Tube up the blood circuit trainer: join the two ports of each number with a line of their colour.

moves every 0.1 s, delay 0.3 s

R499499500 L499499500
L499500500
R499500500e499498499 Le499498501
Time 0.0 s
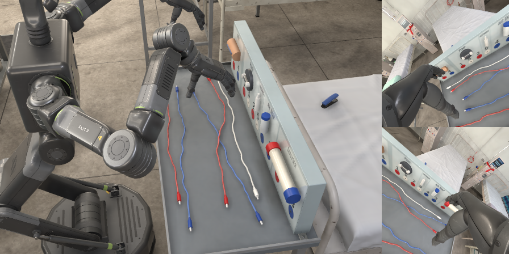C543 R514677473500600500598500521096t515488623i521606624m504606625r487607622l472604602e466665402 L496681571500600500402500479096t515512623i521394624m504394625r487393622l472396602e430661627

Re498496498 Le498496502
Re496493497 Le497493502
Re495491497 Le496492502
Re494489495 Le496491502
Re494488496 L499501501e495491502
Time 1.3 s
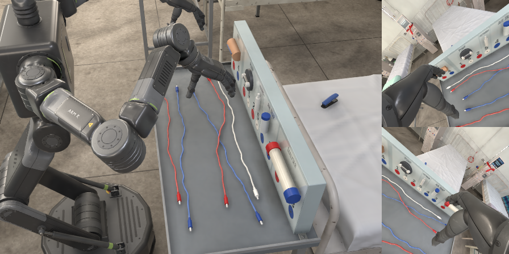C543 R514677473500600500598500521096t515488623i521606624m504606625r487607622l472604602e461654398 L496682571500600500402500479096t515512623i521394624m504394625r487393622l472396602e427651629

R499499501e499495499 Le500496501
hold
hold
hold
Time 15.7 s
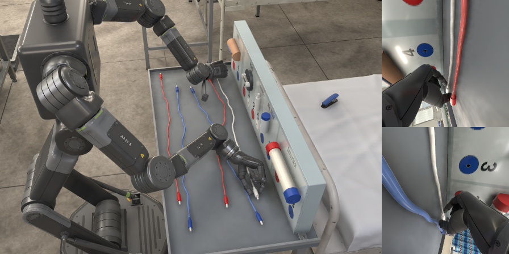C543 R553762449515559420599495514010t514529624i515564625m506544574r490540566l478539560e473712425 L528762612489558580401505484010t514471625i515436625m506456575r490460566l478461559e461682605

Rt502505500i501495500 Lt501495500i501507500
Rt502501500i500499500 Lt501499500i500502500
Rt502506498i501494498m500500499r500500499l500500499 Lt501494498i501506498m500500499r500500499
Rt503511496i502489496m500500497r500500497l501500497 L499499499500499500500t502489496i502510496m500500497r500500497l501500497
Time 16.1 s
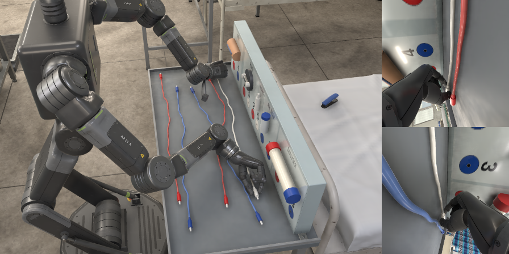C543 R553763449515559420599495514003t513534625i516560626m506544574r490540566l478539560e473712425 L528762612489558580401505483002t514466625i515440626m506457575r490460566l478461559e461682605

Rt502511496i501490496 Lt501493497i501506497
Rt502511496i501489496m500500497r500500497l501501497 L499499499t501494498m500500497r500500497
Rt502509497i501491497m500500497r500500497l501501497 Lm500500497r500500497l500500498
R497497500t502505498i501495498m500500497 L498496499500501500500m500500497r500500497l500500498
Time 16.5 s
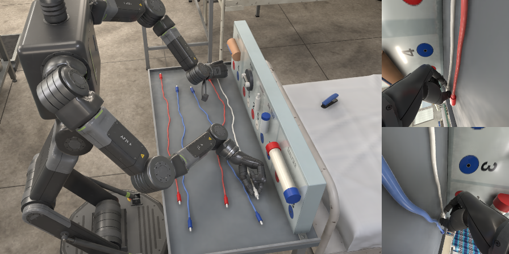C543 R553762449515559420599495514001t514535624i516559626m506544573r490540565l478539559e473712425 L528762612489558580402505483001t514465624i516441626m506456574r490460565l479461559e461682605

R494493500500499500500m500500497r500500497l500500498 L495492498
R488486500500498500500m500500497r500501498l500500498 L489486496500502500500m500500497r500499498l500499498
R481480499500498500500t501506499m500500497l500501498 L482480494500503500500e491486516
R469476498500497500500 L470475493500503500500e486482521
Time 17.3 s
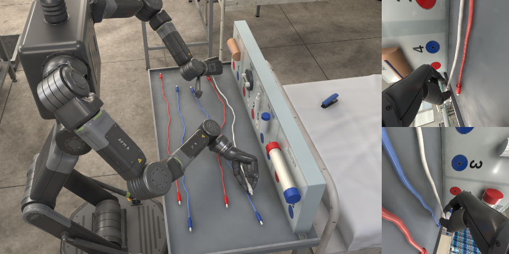C543 R546756449517559421598495518002t515535624i516559625m506544566r490541559l479541553e470712418 L521755610492559581401505487001t514465624i516441625m507456567r491459559l479460554e457677611

R440479494499497501500t501512496i502488496l500500499e479499476 L443478489500503500500t501489496i502512496m500499498e472491519
R442483494499496501500t501513495i502486495r500501499e474503480 L444483490501505501500t501487496i502513496e472494516
R447486495499494501500e465509483 L449486491501506501500t502487496i503514495m500500499r500499499
R464490497500491501500e467508485 L466489493500509501500i502513495e473497513
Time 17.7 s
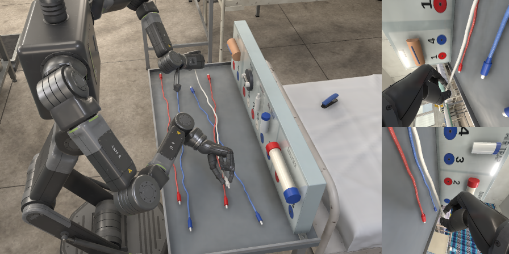C543 R525745447522559422597494523001t514536624i516559625m506545564r490542557l478542552e463711406 L501745606496559581400505491001t515464624i516441625m507456564r490458557l478459552e446671621

R487492500499488500500t502513496e482499485 L488492496500512501500e475496511
R512494503499485500500 L513495499501516501500
R529496506500483501500t502509498i502491497m500500499 L529496501500518501500t501491497i501508497
R536498509500481502500t501507498i501493497 L537497501500520501500t501494498i501505498
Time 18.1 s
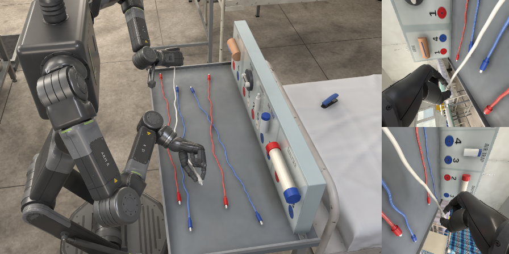C543 R505740446528559424595495532001t514536624i516558625m506545563r490543556l478541551e451713398 L482739602503559581400505500001t515464624i516442625m507455563r490457556l478459551e435669627

R533499511500480501500t501509497i501491497 L535498498500520501500t501493498i501507498
R528498515500480501500t501511497i501490497 L531498493500521501500t501492497i501509497
R524498517500480501500t502512496i502488496 L528498489500520501500t501490497i502510497
R522499520501480501500t502513496i503486495 L525499487499520501500t501489496i502512496
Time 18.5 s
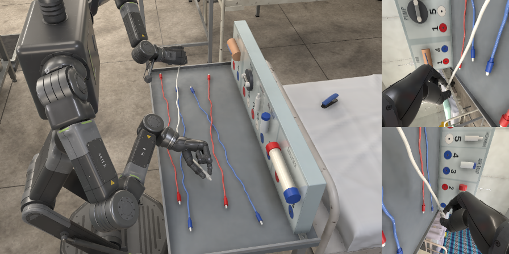C543 R513738448544559432585497552002t514535624i516558625m506545563r490543556l478541551e453708392 L491737602521559578403503524001t515464624i516441625m507455563r490457556l478459551e429665630

R520500521501480501500 L525500485499520501500t501488496i502513496
R519501524500480501500e513488498 L525500482500520501500t501487496i502514495e506494499
R517502527500480501500i501487495e515490501 L525501477500521501500e511495497
R515503532500480501500e516493506 L523502473499521501500t501489497i502511496e515497496
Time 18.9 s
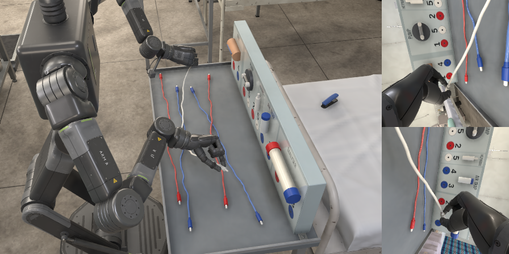C543 R524737456560559446568498573001t514536624i516558625m506545562r490543556l478541551e457703389 L504737598541559569413502550001t515464624i516441625m507455563r490457556l478459551e427662630

R514503536501480501500e516496510 L522503469499520501500t502490497i502510497
R512503539501481501500e518497513 L522503467499520500500t501492497i501508497
R511504540501481501500 L522504464500520501500t501493498i501507498
R509505543500480501500 L520506461500520501500t501494498i501506498
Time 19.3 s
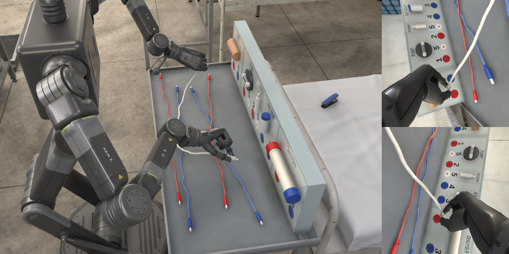C543 R532738467571560464546499589001t514536624i516558625m506545562r490543556l478541551e462699389 L514738589558560555430501572001t514464624i516442625m507455563r490457556l478459551e431660630

R507506547500480501500 L520505456500520501500m500500501r500500501
R505507550500480501500 L518507453499520501500l500500501
R504508552500481501500 L518507451499520501500e530509481
R506508545500484501500 L517509457499516501500m500500501e527510481
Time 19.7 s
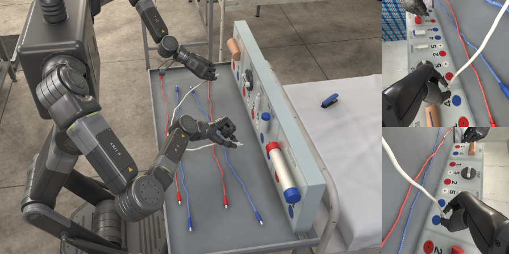C543 R537740485578561484521499598001t514536624i516558625m507545562r490543556l478541551e470698396 L524740575570561538452500588001t514465624i516441625m507455563r490457556l478459551e440661626

R509509537501488501500 L519509466500512500500e524511481
R515510526501493500500 L521510478500507500500
R518511518 L523510487i500505498
R520510512500499500500t502511496i502489496 L523511493500501500500r500501500
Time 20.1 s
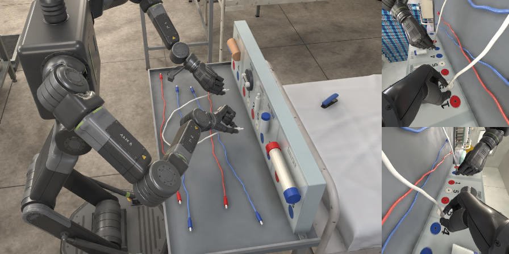C543 R539744505579562503496500600001t514536624i516558625m507545562r490543556l478541551e480697407 L532743556576562518477500597001t514465624i516441625m507455564r490457557l478458552e451665619

R519510510t502510497i502490497 L522510495m500500501
R516508507t502505499i501495499 L516508497t501494499
R510505504m500500501 L511504497
R504501501i500494498m500500502r500500501l500500501
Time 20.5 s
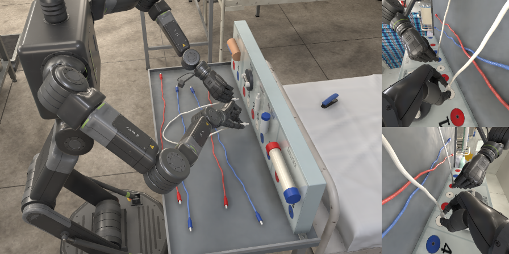C543 R546748514578562509490500599001t514536624i516558625m507545562r490543556l478541551e485697416 L541748549577562513483500599001t514464624i516441625m507455564r490457557l478458552e458670612

Rt501506498 L501499499
hold
hold
hold
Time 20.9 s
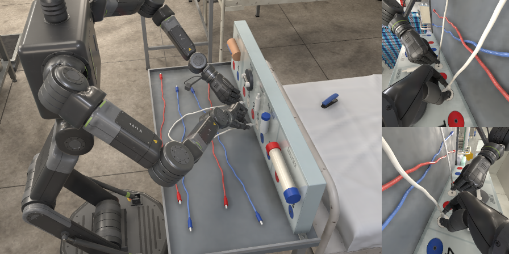C543 R551751516578562509489500599002t514535624i516559626m507545563r490543557l478541551e487696421 L546751549577562513483500599001t514465624i516441625m507455565r490458557l478459552e460674609

R501500500500500503500 L501499499499498503500
R503500500500500505500 L503499499499496506500
R505498500499500504500 L506498499500496505500
R505499500 L507499501
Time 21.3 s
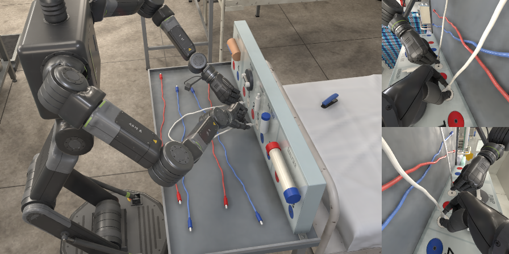C543 R551751516578562509489500599002t514535624i516558625m507545564r490543557l478542552e487696421 L546751549577562513483500599001t514464624i516441625m507455565r490458557l478459552e460674609

R504499500 L505499500
R503499500 L504498501
R502498500 L503498500
R503498500 L503498500
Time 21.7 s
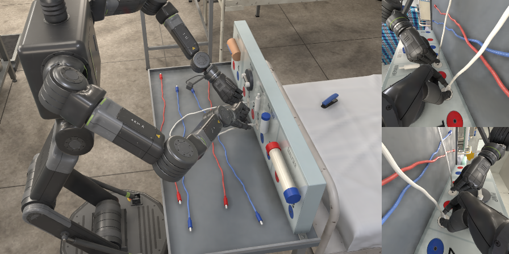C543 R553752517575566508489500599002t514535624i516558625m507545564r490543557l478542552e490692422 L548751549573567516479500598001t514464624i516441625m507455565r490458557l478459552e464670607

R504498499 L503498500
R505498499t500507498i501494498m500499501 L504498501
Rt500509498i501493498 Lt501493498i501506499
Rt500510497i502491497m500500499r500500499 Lt501491497i501507498m500500499r500499500l501500500
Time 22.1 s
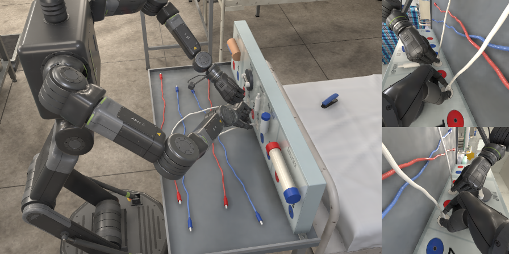C543 R554752517575566508489500599002t514535624i516558625m507545564r490543557l478542552e490691423 L550751549573567516479500598001t514465625i516441625m507455565r490458557l478459552e464670606

Rt500511497i502490497l501500499 Lt500490497i501509498r500499499l501500499
Rt500512496i502488496 Lt500489496i502511496m500500498
Rt500514495i502487495 Lt500488496i502512496
Ri502487495m500500499 Lt500486495i502514495
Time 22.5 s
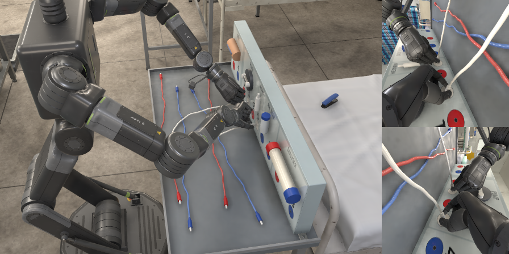C543 R555751517575566508489500599001t515535624i516558625m507544565r490543557l478542552e491691424 L550751549573567516479500598001t515464624i516441625m507455565r490458557l478459552e465671606

Rt500515495i502486495r499501499 L502498500t500485494r499500499
hold
R503499500 L503498500
R504499500 L504498501
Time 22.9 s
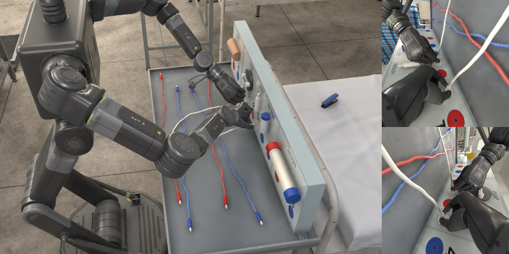C543 R555751517575566508489500599001t515536624i517558625m507545563r490542557l479541551e491691424 L550751549573567516479500598001t515464624i516442625m507455563r490457557l479459551e465671606

R505498500 L505498501
R505498500 L506499502
R506499500 L506499502
L506499502
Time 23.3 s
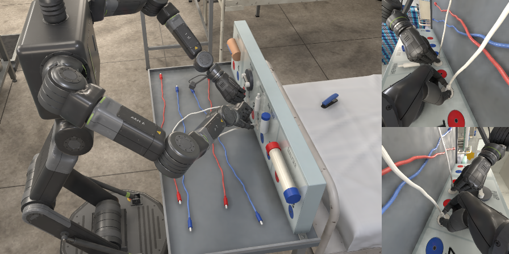C543 R555751517575566508489500599001t515536624i517557625m507545563r490543556l478542551e491691424 L551751549573567516479500598000t515464624i516442625m507455563r489457556l478459551e465670606

R505499499 L506498502
hold
hold
hold
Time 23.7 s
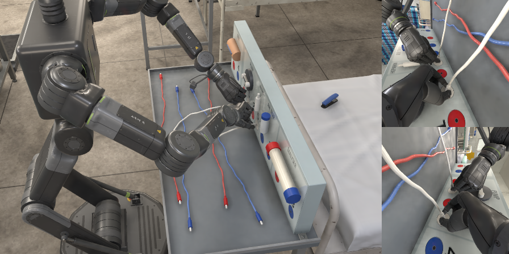C543 R556751517575566508489500599001t515536624i517557625m507545563r490543556l478542551e491690425 L551751549573567515479500598000t515464624i516442625m507455563r489457556l478459551e465671605

R503500499t500508497i501492497 L503500502t499492498i501508498
R501501499t500501500i500499500 L502501501t500499500i500501500
R500502498t500499500i500501500 L500501501t500501500i500499500
R499501498t500499500i500502500 L499500501t500501500i500498500
Rt500498500i500502500 Lt500502500i500498500
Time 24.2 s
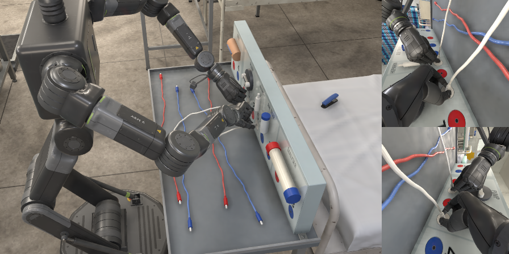C543 R556751517575566508489500599001t515535624i517558625m507545563r490543556l478542551e492690424 L551751549573567516479500598000t515464624i516442625m507455563r489457556l478459551e465671605

R497499499t500497500i500502500 L497500499t500503500i500498500
R494499499502500498500t500496500i499503500 L494499498499502497500i499498500
R491499499503499496500 L490499497498503495500
R489500498504498494500i499502500m500499504r500498503l500500502 L487500497498504493500t500502500m500500502r500501502l500501502
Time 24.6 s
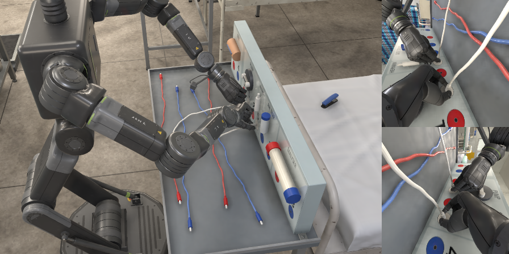C543 R556752517575566508489500599005t515533624i517560626m507545563r490543556l478542551e491691424 L552751550573567516479500598003t515466624i516439626m507455563r489457556l478459551e465671605

R489499498504498493500m500499506r500499503l500499503 L487499498498504492500t500502500i500499500m500501507r500502506l501502505
R490501497503499493500t500499500i499501500r500498507l501498506 L488501499499503492500t500502500i500499500m500500505r500500505
R492500498503499495500m500500503r500500504l501498505 L491500499499502494500m500500503r500501503l500501503
R496500499502499497500m500500502r500500503l500500503 L495500499500502496500m499500502r500500502l500500502
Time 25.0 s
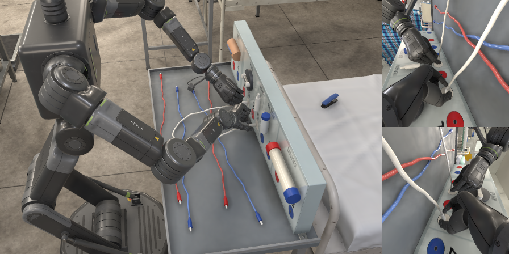C543 R553752517577562511488497599010t515530624i516563626m507544563r490543556l478542551e487696422 L549751549577563512482503598007t515468624i515437626m507455563r489458557l478459552e459677608

R499499499m500500502r500500502l500500502 L498499499500501498500r500500502
Rm500500502r500500502l500500502 Lr500500502l501500502
Rm500500502r500500502l501499502 Lm500500502r500500502
Rm500500502 Lm500500502r500500502l500500502
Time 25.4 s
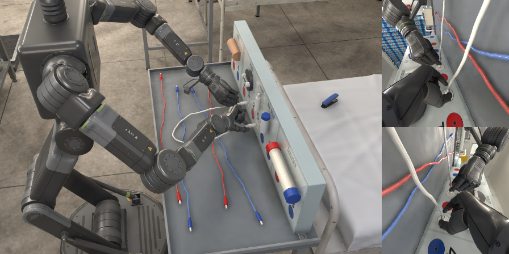C543 R550752516581556515486494599010t515529624i515564626m507544569r490541562l479539557e481702419 L545752548582556509486505599009t515470624i515436626m507456569r490459562l478461556e451686611

Rt500505500i500494500m499500504r500499502 Lt500496501i501506500m500500504r500501502l500500502
R498498499 L498499499
Ri500494500 Lt500496500i500506500
Rt500504500i501494500 L499499500t500494500i500506500
